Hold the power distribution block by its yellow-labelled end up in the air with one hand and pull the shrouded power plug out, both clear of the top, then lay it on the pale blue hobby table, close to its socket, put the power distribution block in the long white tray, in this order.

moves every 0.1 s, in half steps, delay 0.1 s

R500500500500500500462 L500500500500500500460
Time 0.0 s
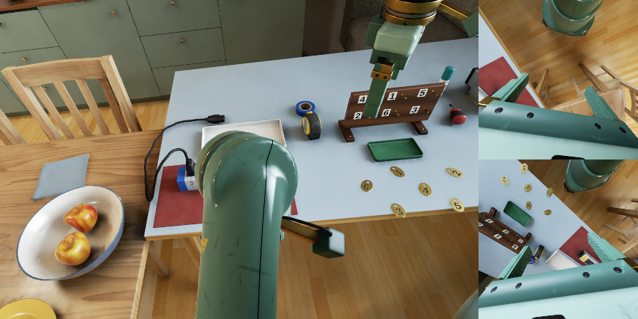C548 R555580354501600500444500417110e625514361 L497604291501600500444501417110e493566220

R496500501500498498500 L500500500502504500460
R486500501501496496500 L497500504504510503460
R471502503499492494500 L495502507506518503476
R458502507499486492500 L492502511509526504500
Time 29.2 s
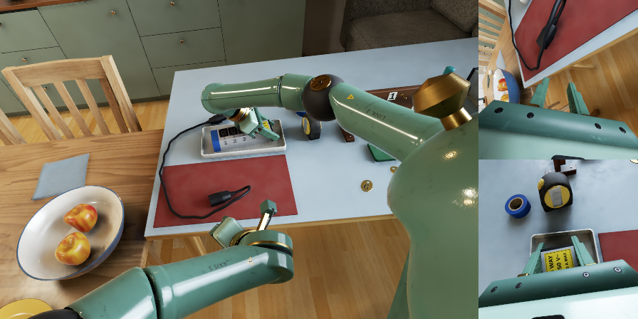C548 R513650410569572512517500402050e535589368 L476647325454572552559569458036e454569257

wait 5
R500496498
hold
hold
hold
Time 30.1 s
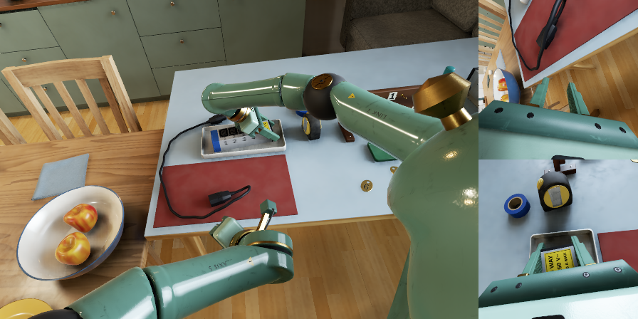C548 R513650410568572512517500402050e536589369 L476647325454572552559569458036e454569257

R500498500500500500511
hold
hold
hold
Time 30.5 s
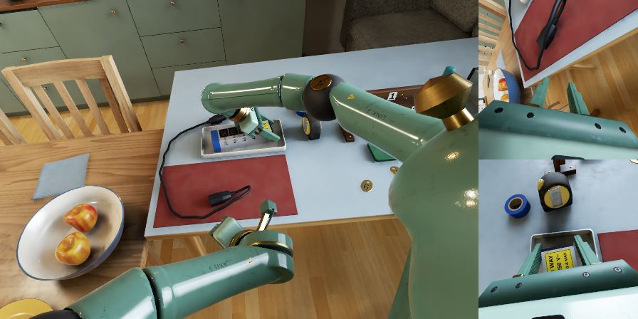C548 R513650410569572512517500402061e535589368 L476647325454572552559569458036e454569257

hold
R500498498
R500492498500500502500
R500482498499500504500
R500468498499500508500 L500498500
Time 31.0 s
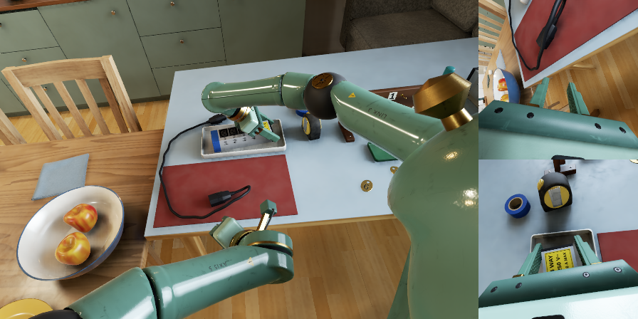C548 R513649410568572512517500402061e536589369 L476647325454572552559569458036e454569257

R498454498498500512500
R501444494497500516500
R506440487496500520500
R512438476496500524500
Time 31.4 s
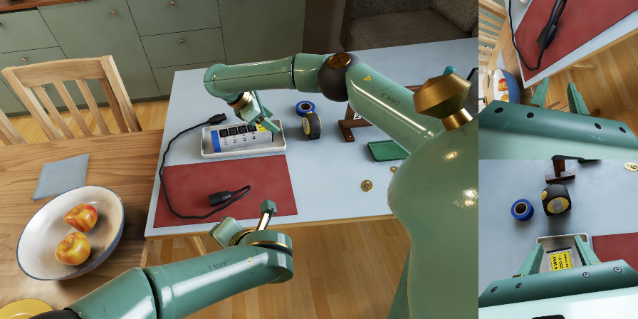C548 R513639409560579511518500402061e543581373 L475647325454572552559569458036e453569257

R517440464493500525500
R517448462494500523500
R515462470495502517500
R509480483496502509500
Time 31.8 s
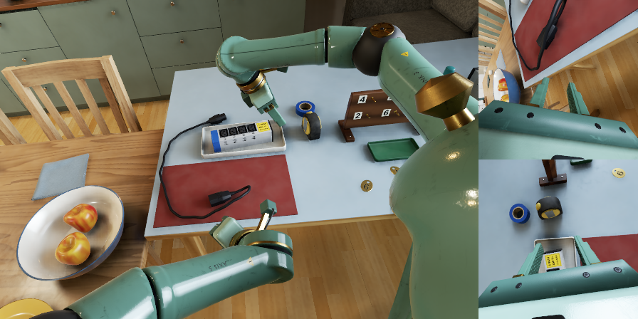C548 R516628403546588509519501402061e559572378 L476647325454572552559569458036e453569257

R503492492
hold
hold
hold
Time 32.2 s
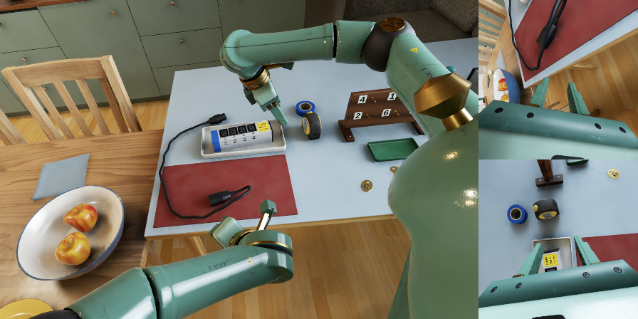C548 R517626401543590508518500402061e563570379 L476647325454572552559569458036e453569257

hold
hold
hold
hold
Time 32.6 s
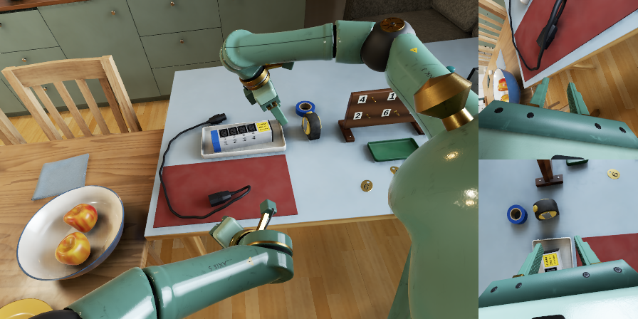C548 R517627401544590508518500402061e563570379 L476647325454572552559569458036e454569257

hold
hold
hold
hold
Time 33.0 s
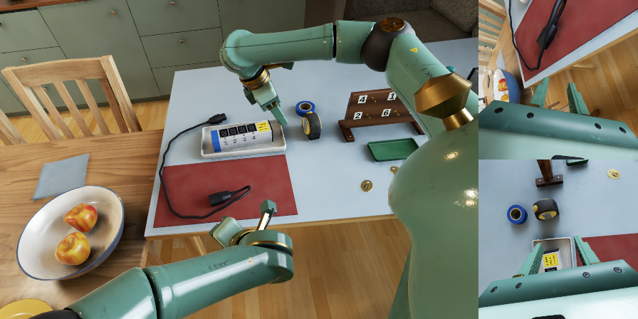C548 R517627401544590508518500402061e563570379 L476647325454572552559569458036e454569257

done
